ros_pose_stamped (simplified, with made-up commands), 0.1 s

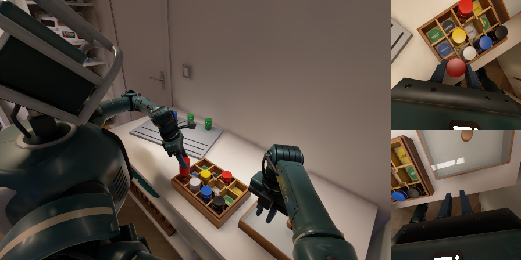R 469 -223 1012, 0 0 -100, 26 -97 0, 20. L 377 108 994, 32 -18 -93, -50 -87 0, 43. Base. Camera 127 -414 1500, 42 74 -53, 88 -48 2
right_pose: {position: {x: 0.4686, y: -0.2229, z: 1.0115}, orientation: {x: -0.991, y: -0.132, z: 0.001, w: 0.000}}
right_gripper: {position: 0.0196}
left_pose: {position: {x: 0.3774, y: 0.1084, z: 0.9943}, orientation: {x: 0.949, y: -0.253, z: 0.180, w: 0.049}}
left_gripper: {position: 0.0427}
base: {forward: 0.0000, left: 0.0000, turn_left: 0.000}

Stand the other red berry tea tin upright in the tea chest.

right_pose: {position: {x: 0.4688, y: -0.2230, z: 1.0118}, orientation: {x: -0.991, y: -0.132, z: 0.000, w: 0.000}}
left_pose: {position: {x: 0.3774, y: 0.1084, z: 0.9933}, orientation: {x: 0.949, y: -0.253, z: 0.180, w: 0.049}}
left_gripper: {position: 0.0327}
base: {forward: -0.0002, left: 0.0001, turn_left: 0.000}
